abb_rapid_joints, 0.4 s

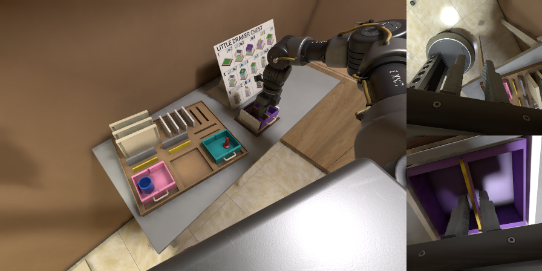R joints 92 54 -118 76 -65 8 98, 529 -514 54, 0 0 -100, 27 -96 -1, 16. L joints 151 52 -134 125 -77 32 -147, 400 385 347, 0 0 -100, 87 -50 0, 26. Torso joints 824. Base. Camera 118 -32 642, 55 -26 -79, -42 -91 0
T_ROB_R: MoveAbsJ [92.0,53.8,-118.0,76.0,-64.7,7.7,97.7], vmax, fine, tool0;
T_ROB_R: g_MoveTo 15.8;
T_ROB_L: MoveAbsJ [150.9,51.7,-134.5,125.1,-76.9,31.9,-147.1], vmax, fine, tool0;
T_ROB_L: g_MoveTo 25.8;
Set_torso [824.2];
Set_base [0.0,0.0,0.0];

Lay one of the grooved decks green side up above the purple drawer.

T_ROB_R: MoveAbsJ [93.6,54.3,-117.6,77.0,-66.4,7.8,97.8], vmax, fine, tool0;
T_ROB_L: MoveAbsJ [150.9,51.8,-134.5,125.1,-76.9,31.9,-147.1], vmax, fine, tool0;
